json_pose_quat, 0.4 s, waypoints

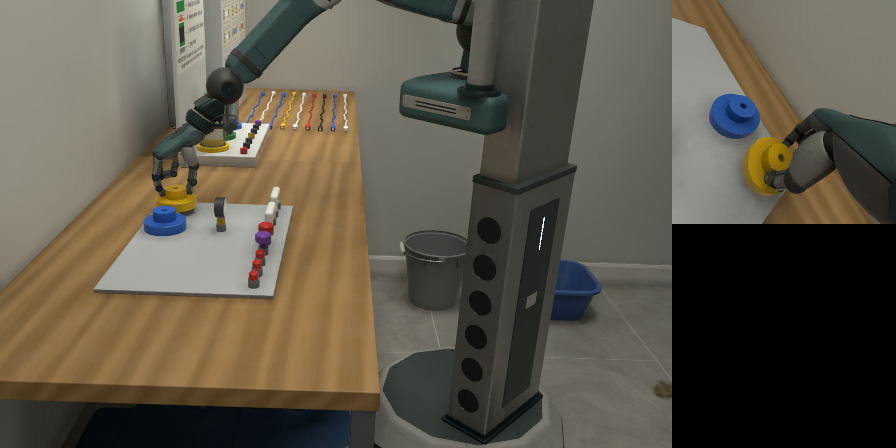R 340 654 55, 0 0 -100, 41 91 0, 23, tips 15 20 124, 15 72 125, 7 44 69. Base. Camera -828 1379 518, 65 -67 -37, -71 -70 3
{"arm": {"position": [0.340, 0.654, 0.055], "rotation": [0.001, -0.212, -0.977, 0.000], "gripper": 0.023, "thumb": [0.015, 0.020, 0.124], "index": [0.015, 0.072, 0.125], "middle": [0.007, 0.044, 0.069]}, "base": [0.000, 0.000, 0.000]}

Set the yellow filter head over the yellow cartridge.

{"arm": {"position": [0.375, 0.618, 0.115], "rotation": [0.001, -0.215, -0.977, 0.001], "gripper": 0.008, "thumb": [0.016, 0.036, 0.121], "index": [0.017, 0.057, 0.122], "middle": [0.007, 0.044, 0.065]}, "base": [0.000, 0.000, 0.001]}
